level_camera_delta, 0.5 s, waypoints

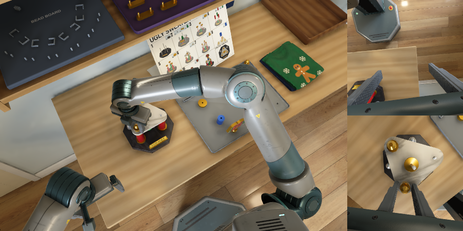R -151 896 367, 0 100 0, 93 0 -37, 36. L -233 813 87, 0 100 0, -84 0 -55, 128. Base. Camera 1054, -1 91 42, 100 1 0

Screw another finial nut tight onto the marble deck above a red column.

R499500500500356500500 L500500500
